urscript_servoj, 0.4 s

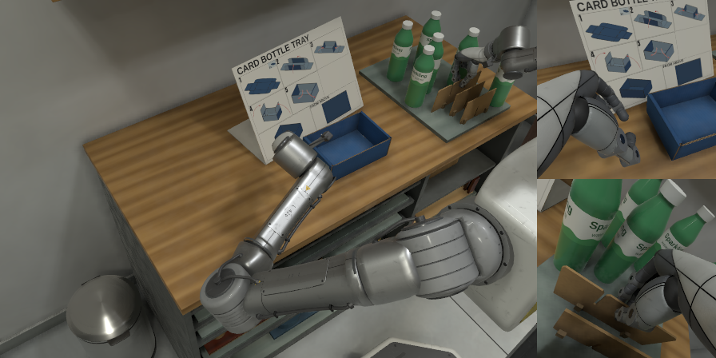R joints 51 88 -85 99 52 -22 53, 617 -560 97, 0 0 -100, 100 -1 0, 0, tips 17 41 135, 26 57 135, 7 57 136, -11 43 71. L joints 35 46 -51 123 28 -62 84, 597 82 136, -1 -50 -87, -100 2 0, 9, tips 17 -32 122, 18 -69 124, 7 -47 80, -11 -43 71. Torso joints 811. Base. Camera -117 688 1115, 54 -37 -75, -56 -83 1
servoj([0.8897, 1.5443, -1.4842, 1.7208, 0.9122, -0.3819, 0.9253]) # right
rq_move(255) # right
set_thumb([0.017, 0.041, 0.135]) # right
set_index([0.026, 0.057, 0.135]) # right
set_middle([0.007, 0.057, 0.136]) # right
set_ring([-0.011, 0.043, 0.071]) # right
servoj([0.6028, 0.8044, -0.8913, 2.1435, 0.4946, -1.0768, 1.4582]) # left
rq_move(232) # left
set_thumb([0.017, -0.032, 0.122]) # left
set_index([0.018, -0.069, 0.124]) # left
set_middle([0.007, -0.047, 0.080]) # left
set_ring([-0.011, -0.043, 0.071]) # left
set_torso([0.811])
set_base([0.000, 0.000, 0.0000])

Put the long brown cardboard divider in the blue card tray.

servoj([0.9548, 1.5938, -1.4899, 1.7724, 1.0052, -0.4262, 0.8598]) # right
set_thumb([0.019, 0.061, 0.127]) # right
set_index([0.024, 0.048, 0.132]) # right
set_middle([0.006, 0.048, 0.130]) # right
set_ring([-0.011, 0.043, 0.066]) # right
servoj([0.6022, 0.8052, -0.8909, 2.1448, 0.4942, -1.0768, 1.4585]) # left
rq_move(233) # left
set_thumb([0.016, -0.032, 0.122]) # left
set_middle([0.006, -0.047, 0.079]) # left
